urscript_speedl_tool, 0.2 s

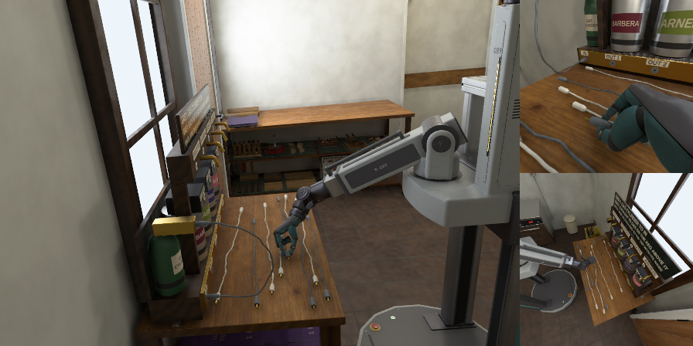R 36 766 1225, 6 79 -61, -99 -3 -14, 0, tips 15 36 121, 16 62 122, 7 32 77, -8 29 69, -16 30 59. Base. Camera 798, -3 34 94, 100 8 0

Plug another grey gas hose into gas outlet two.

speedl(in_tool([0.049, 0.057, -0.118, -0.25, -0.04, 0.35]), a=5)
rq_move(255)
set_thumb([0.002, -0.038, 0.019])
set_index([-0.006, 0.043, 0.020])
set_middle([0.000, -0.003, -0.012])
set_ring([0.001, -0.001, -0.011])
set_little([-0.003, 0.000, -0.008])
set_base([0.000, 0.000, 0.00])
